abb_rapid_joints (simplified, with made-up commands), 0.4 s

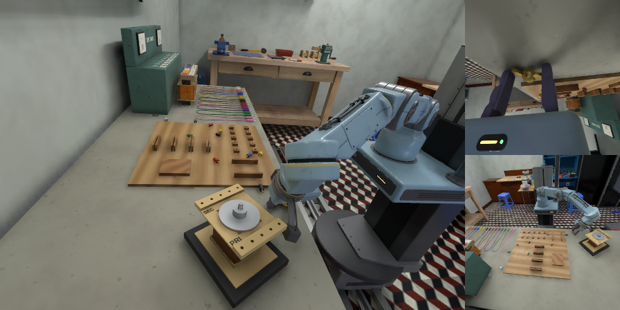R joints -37 73 -1 32 -56 106 87, 652 351 15, 8 -42 -90, 98 18 0, 41. Torso joints 439. Base. Camera 811 740 377, -11 -85 -51, -99 7 9
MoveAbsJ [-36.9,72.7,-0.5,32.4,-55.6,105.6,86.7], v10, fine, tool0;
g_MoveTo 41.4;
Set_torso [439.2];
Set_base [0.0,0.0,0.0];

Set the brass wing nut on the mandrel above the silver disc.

MoveAbsJ [-36.7,72.3,-0.4,32.5,-55.4,105.6,86.4], v10, fine, tool0;
g_MoveTo 31.5;
